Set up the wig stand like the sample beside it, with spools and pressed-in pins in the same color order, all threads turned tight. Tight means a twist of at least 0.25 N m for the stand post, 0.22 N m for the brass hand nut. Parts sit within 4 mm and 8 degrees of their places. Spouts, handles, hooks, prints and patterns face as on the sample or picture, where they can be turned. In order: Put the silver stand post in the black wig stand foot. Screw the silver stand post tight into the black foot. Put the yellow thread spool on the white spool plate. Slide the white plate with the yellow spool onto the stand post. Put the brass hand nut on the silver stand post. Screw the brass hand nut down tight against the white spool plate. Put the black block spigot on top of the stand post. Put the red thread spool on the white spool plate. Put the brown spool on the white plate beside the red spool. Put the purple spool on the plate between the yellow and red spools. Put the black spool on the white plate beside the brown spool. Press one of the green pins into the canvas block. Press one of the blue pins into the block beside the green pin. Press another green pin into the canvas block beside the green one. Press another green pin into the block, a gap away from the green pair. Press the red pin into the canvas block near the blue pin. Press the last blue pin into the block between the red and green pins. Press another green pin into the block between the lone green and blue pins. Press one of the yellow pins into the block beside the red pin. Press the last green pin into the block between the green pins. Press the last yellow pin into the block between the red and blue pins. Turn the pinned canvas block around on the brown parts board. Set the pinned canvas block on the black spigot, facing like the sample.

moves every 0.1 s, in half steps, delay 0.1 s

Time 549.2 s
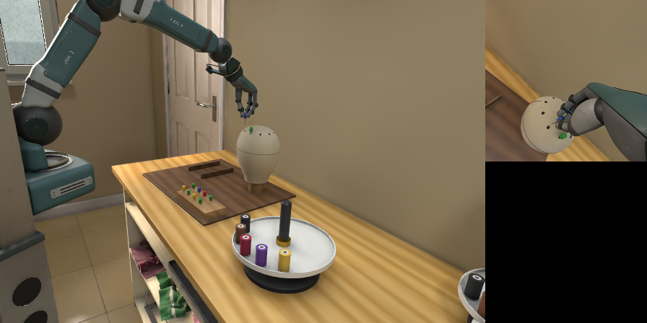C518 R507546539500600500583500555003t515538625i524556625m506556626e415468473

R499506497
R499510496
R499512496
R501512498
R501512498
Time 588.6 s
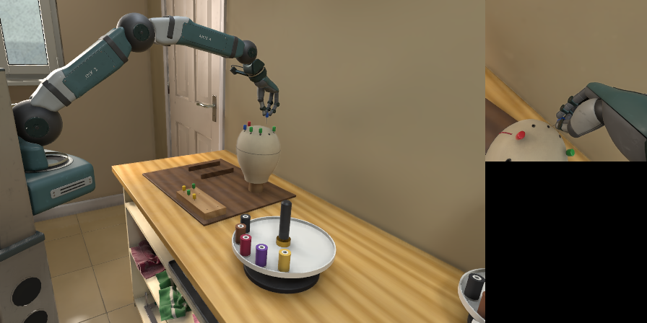C518 R528547552500600500583500555002t515537624i524553625m506556625e432485484

R499512504
R499512504
R499512502
R498512499
R499512497
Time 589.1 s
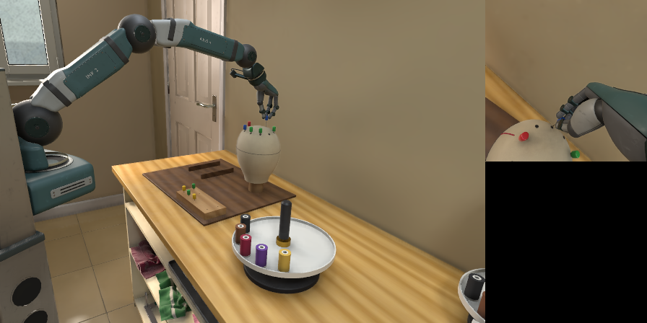C518 R527550553500600500583500556002t515537624i524553625m506556625e433486485

hold
hold
hold
R501512498
R501522496
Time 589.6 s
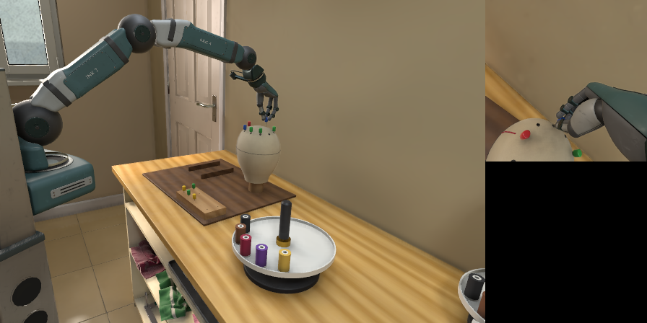C518 R527551553500600500583500556002t515537624i524553625m506556625e433486485

R501528496
R499526497
R498516499
Rt500513496i499494498
hold
